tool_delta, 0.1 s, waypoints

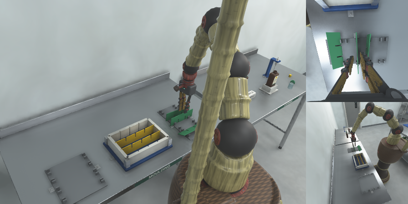R 239 951 1248, 0 100 -1, -60 0 80, 23. Base. Camera 1052, 4 59 81, 100 -6 0

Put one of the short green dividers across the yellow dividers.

R502500500501500500500 B500500500
